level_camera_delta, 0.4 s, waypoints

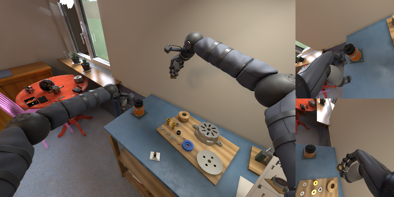R 152 298 615, 1 100 0, -20 0 98, 10, tips 15 32 124, 24 64 125, 5 49 123, -10 43 56, -22 41 51. L -138 512 578, 0 100 1, -27 1 -96, 39, tips 15 -20 124, 23 -74 126, 6 -74 125, -10 -40 66, -21 -39 59. Base. Camera 673, 0 60 80, 100 0 0

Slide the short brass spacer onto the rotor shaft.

R501500499500501500490t503510497i498489496m500500500r499499500l501499501 L501500500500500500501t500500500i500500500m500500500r500500500l500500500 B500500370
